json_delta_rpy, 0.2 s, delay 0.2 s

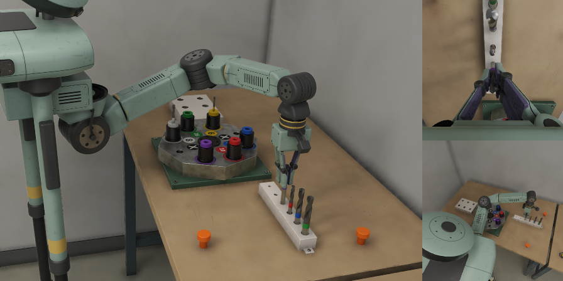R 645 -351 109, 1 0 -100, -98 19 -1, 9. Base. Camera -100 -1281 787, 44 78 -44, 88 -46 5

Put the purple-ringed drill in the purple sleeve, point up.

{"arm": {"position": {"x": -2.5, "y": 0.5, "z": 0.1}, "rotation": {"roll": -0.1, "pitch": -1.5, "yaw": -0.3}, "grip": 0.00}}
